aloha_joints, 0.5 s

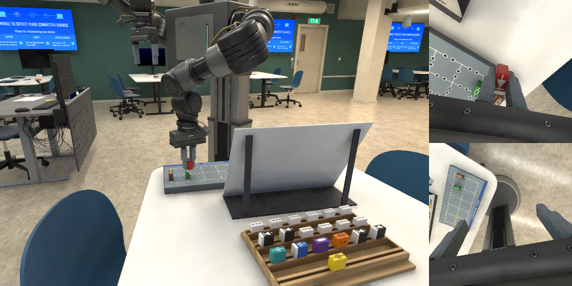R joints 119 14 -80 143 -76 30 -135, 300 -99 455, 0 0 -100, 0 -100 0, 110. L joints 78 32 -112 120 -70 -23 68, 382 215 128, 1 0 -100, 95 -30 1, 16. Torso joints 831. Base. Camera 936 812 479, -71 -62 -32, -66 75 0
[1.358, 0.552, -1.952, 2.087, -1.220, -0.403, 1.193, 0.15, 2.080, 0.252, -1.388, 2.500, -1.322, 0.531, -2.349, 1.00, 0.831, 0.000, 0.000, 0.000]

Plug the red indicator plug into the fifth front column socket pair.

[1.348, 0.152, -2.102, 2.193, -1.225, -0.506, 1.465, 0.00, 2.082, 0.252, -1.386, 2.499, -1.321, 0.534, -2.349, 1.00, 0.830, 0.000, 0.000, 0.000]
